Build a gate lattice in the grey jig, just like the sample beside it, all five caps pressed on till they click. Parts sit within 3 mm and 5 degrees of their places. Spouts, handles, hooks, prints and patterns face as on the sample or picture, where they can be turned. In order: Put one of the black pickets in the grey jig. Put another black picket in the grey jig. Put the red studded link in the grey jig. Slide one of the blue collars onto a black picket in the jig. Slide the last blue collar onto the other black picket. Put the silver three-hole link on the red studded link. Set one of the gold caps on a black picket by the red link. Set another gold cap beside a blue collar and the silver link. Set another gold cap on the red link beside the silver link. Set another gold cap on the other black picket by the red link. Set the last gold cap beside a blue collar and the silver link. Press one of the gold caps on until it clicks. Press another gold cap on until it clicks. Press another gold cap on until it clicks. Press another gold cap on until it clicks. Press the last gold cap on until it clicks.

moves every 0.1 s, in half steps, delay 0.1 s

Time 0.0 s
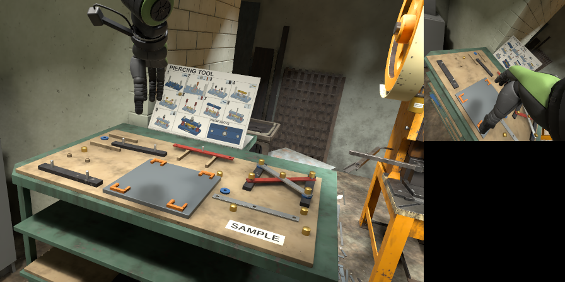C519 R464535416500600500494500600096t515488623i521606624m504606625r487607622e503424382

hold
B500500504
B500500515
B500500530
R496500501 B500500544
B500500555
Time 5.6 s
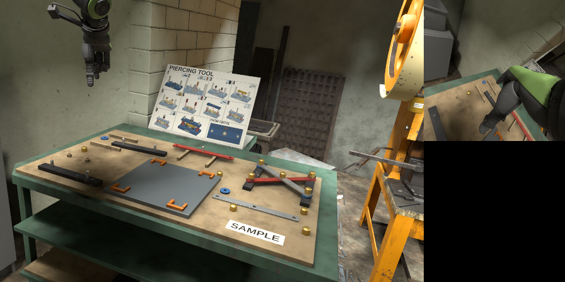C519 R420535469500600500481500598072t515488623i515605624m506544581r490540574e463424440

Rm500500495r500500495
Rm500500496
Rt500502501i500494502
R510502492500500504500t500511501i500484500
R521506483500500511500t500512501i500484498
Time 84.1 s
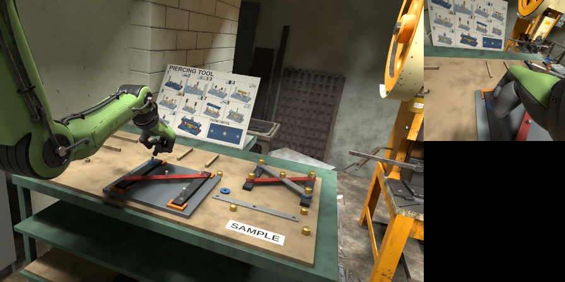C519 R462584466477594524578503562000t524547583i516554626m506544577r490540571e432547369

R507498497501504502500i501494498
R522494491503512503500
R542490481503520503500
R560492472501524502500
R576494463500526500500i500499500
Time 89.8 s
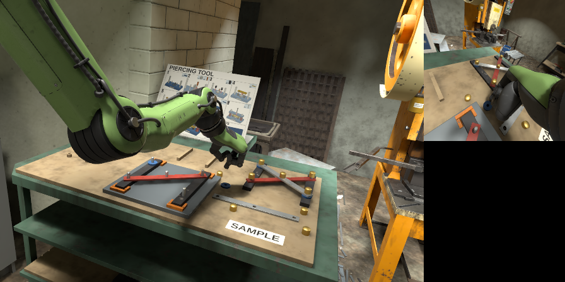C519 R515582452496596526599500517000t521544581i517548625m506543574r490540566e462536367

hold
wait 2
Rt500500502i500503501
Rt499498518i498517504
Rt496481538i497537504
Rt495458539i498544500
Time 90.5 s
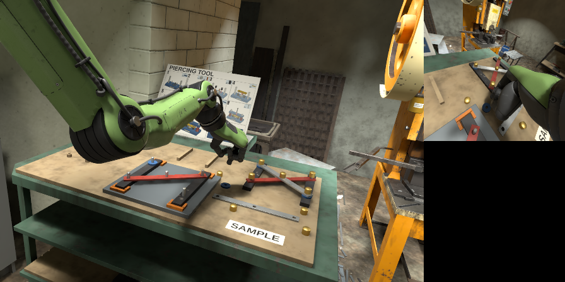C519 R515579452496597526599500516000t520544593i516559627m506543574r490540566e462535367

Rt496449522i500539495
hold
hold
Rt499493499
hold
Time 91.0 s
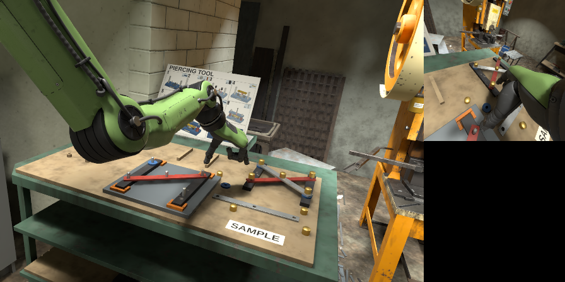C519 R515579452496597526599500516070t515488623i515604624m506543574r490540566e462535367

hold
R498488494507490491500t500511501i500493501
R496474489514480481500i500488501
R497460486517478478500t500513500i500488501
R501450487519478477500t500511495i500493498
R503444486516478476500t500512488i500492489
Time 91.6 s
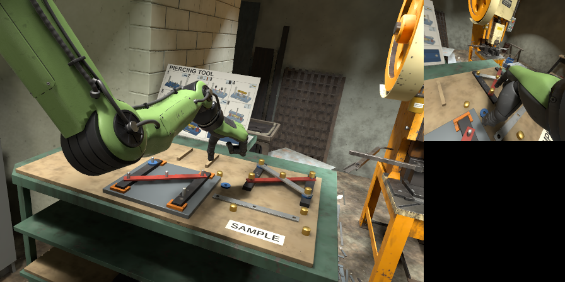C519 R515572450505593536595484528050t515502624i515590626m506543574r490540566e464535357

R504440483516476476500t501511484i501489483
R505438481515476477500t501509488i501490485
R506436476513474478500t500505493i501492492
R506434476508472477500t500503498i500497498
R504432479504470479500t500502499i500499499
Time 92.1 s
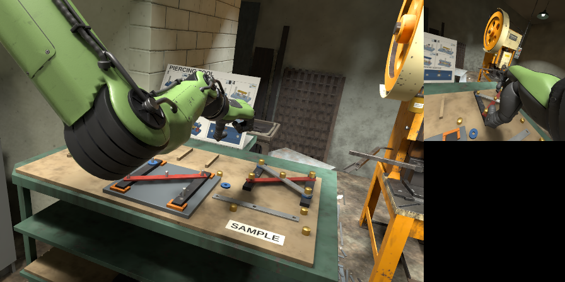C519 R517555445514585550580460545027t516517607i516575608m506543574r490540566e474526339

R503432481502470482500t500504499i500498499m500500499r500500499
R501434487498470484500t500502500i500499500m500501500r500499500
R501434493492468486500t500502500i500497500m500500499r500500499
R502436499489470487500t501504499i501495499m500500497r500500498
R502442506484474491500t501500500i500501500m500500501r500500501
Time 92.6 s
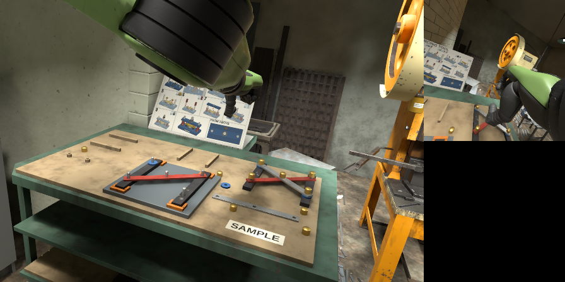C519 R518537442513584552556450567022t516521606i517572607m506544573r490540565e492495328

R503448514482478492500t500499500
R506454519479482496500m500500502
R508462525477486496500
R506470530478490498500
R501480534478494500500
